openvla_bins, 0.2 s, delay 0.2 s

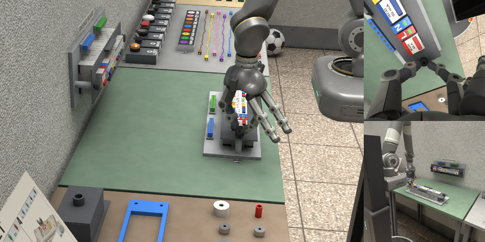R 163 8 1610, -3 89 46, 81 29 -51, 14, tips 0 -20 176, 30 125 157, 0 18 178, -30 122 159. Camera 837, 4 -89 -45

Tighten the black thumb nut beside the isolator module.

128 132 130 127 145 137 23 128 128 128 128 128 128 128 128 128 128 128 128
